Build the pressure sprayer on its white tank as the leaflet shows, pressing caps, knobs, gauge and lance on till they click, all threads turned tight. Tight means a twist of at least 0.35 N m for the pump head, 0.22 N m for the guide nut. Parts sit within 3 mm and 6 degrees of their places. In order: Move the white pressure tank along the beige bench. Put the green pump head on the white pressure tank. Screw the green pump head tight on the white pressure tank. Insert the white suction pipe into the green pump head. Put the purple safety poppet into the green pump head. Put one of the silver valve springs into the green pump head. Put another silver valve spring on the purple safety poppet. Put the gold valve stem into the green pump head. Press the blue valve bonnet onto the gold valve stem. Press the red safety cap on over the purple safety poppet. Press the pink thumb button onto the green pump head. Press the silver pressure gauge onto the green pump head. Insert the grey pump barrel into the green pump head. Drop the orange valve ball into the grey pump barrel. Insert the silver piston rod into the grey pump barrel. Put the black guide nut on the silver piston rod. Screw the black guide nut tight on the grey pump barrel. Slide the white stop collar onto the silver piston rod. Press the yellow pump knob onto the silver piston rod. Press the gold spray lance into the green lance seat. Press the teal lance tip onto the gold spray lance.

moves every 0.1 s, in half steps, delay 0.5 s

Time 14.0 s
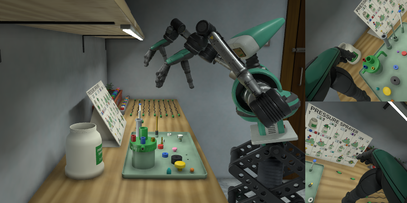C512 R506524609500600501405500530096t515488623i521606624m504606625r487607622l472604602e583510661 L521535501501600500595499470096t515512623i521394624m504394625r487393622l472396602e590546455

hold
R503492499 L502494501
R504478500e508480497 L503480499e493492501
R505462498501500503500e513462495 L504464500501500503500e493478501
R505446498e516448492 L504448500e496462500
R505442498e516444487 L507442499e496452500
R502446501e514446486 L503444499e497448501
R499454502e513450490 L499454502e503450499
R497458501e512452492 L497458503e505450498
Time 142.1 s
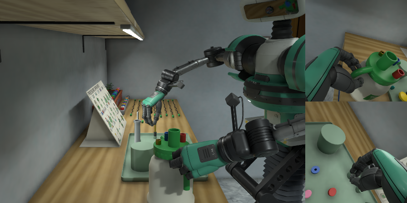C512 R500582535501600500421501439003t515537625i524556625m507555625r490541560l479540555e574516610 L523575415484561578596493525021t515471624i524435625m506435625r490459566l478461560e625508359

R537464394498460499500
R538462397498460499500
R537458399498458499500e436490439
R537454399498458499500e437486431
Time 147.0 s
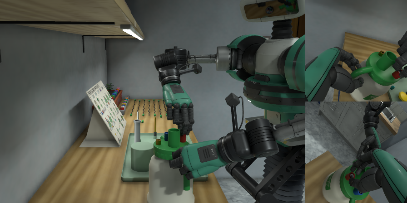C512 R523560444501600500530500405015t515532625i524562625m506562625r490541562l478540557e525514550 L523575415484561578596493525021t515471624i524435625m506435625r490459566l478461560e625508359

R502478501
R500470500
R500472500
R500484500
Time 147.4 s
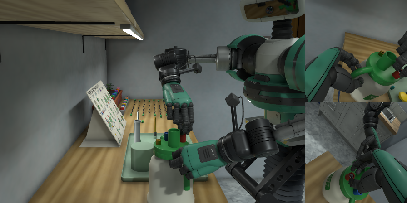C512 R523559444501600500530500405016t515531625i524562625m506562625r490540565l479539559e525514550 L523575415484561578596493525021t515471624i524435625m506435625r490459566l478461560e625508359

hold
hold
hold
Rt500499500i500502501m500499500
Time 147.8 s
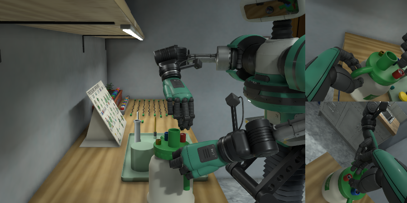C512 R523555444501600500530500405016t515531625i524562625m506562625r490540566l479539559e525513550 L523575415484561578596493525021t515471624i524435625m506435625r490459566l478461560e625508359

Rt499490502i499513503m499494496
Rt499475502i497528502m499482476
Rt500464499i494535498m500481459
Rt501468496i495529495m501491461
Ri494516496m501499479
Rm500500493
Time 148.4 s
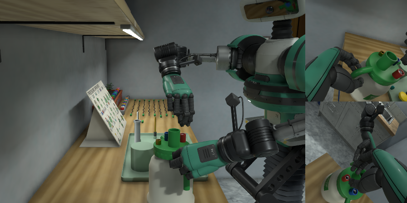C512 R523553444501600500530500405017t515530625i524564626m506562625r490540566l479539559e525512550 L523575415484561578596493525021t515471624i524435625m506435625r490459566l478461560e625508359

Rm500501495
hold
R498502516t500510502i500495502
R494510541t500515501i500489502e506500539
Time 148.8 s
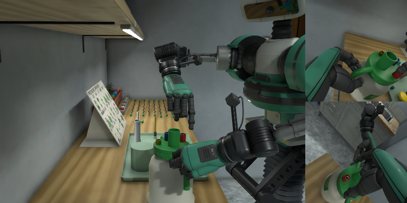C512 R523553444501600500530500405065t515493624i518603625m506543581r490540566l479539559e525512550 L523575415484561578596493525021t515471624i524435625m506435625r490459566l478461560e625508359

R490518572500498500500t500515498i500489501e512506565
R487524596t500511493i500489498e521512582
R486526609500498500500t500510487i500489491e529518592
R488528609500498500500t500510485i500487483e536518592
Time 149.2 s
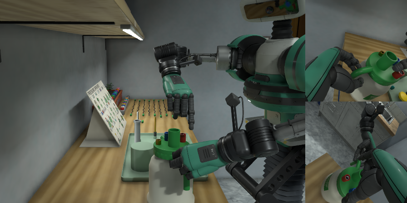C512 R523553444501600500530500405072t515488623i515606624m506544575r490540566l479539559e525512550 L523575415484561578596493525021t515471624i524435625m506435625r490459566l478461560e625508359

R488532608502496501500t501511489i501489485e542518588
R489536606t501512495i501490492e545514581
R487536605t501510498i501490498
R489542606501498498500t501510499i501489500
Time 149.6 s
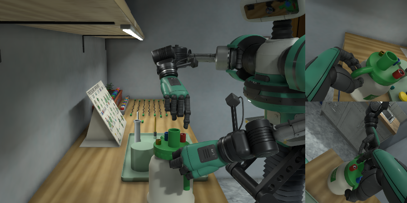C512 R521557459501600500531500405044t515508620i515590624m506544574r490540566l479539559e529514566 L522575415484561578596493525021t515471624i524435625m506435625r490459566l478461560e625508359

R489542606500496500500i501495500
R490544604i501495500
R489544601t500500501i500499499
R489546601503498499500t499495500i500496499m500500499r500500499l500500499
